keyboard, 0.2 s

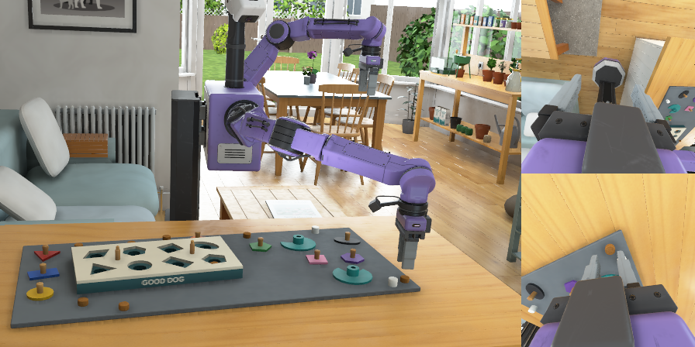R 382 592 1437, 0 100 0, 2 0 -100, 33. L 391 291 2261, 0 100 0, 13 0 -99, 94. Base. Camera 658, 1 26 96, 100 -5 0

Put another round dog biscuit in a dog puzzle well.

R> d1 f3
